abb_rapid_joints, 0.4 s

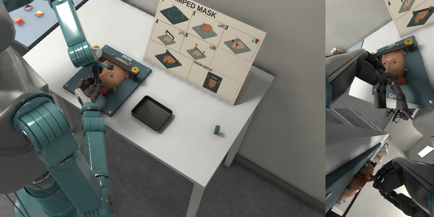R joints -1 34 -50 122 37 -7 -106, 344 6 75, 92 37 -12, -37 93 1, 10, tips 15 35 124, 23 59 125, 6 59 125. L joints 98 -1 -108 109 74 -104 155, 361 9 115, -7 -3 -100, -71 -70 7, 8, tips 15 -31 124, 24 -53 125, 6 -56 125. Torso joints 350. Base. Camera -46 -733 1154, 38 38 -84, 72 -69 2
T_ROB_R: MoveAbsJ [-0.5,33.9,-50.0,121.8,36.8,-6.6,-106.3], vmax, fine, tool0;
T_ROB_R: g_MoveTo 9.9;
T_ROB_R: Set_thumb [14.7,34.5,124.0];
T_ROB_R: Set_index [23.2,59.4,125.5];
T_ROB_R: Set_middle [6.2,59.4,124.6];
T_ROB_L: MoveAbsJ [97.6,-0.6,-107.5,109.4,73.8,-103.6,154.9], vmax, fine, tool0;
T_ROB_L: g_MoveTo 8.1;
T_ROB_L: Set_thumb [14.7,-31.5,124.1];
T_ROB_L: Set_index [24.0,-53.0,124.9];
T_ROB_L: Set_middle [6.0,-56.1,125.1];
Set_torso [349.5];
Set_base [0.0,0.0,0.0];

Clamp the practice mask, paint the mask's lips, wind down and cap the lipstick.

T_ROB_R: MoveAbsJ [-0.8,32.2,-49.2,122.1,35.8,-8.8,-106.2], vmax, fine, tool0;
T_ROB_R: g_MoveTo 0.0;
T_ROB_R: Set_thumb [15.8,43.0,121.5];
T_ROB_R: Set_index [23.4,55.3,124.4];
T_ROB_R: Set_middle [6.2,56.3,123.5];
T_ROB_L: MoveAbsJ [97.9,0.7,-107.5,110.7,73.8,-103.7,154.9], vmax, fine, tool0;
T_ROB_L: g_MoveTo 0.0;
T_ROB_L: Set_thumb [13.8,-46.2,119.4];
T_ROB_L: Set_index [22.2,-48.2,123.0];
T_ROB_L: Set_middle [5.5,-45.8,120.6];
Set_base [0.0,-0.2,0.0];
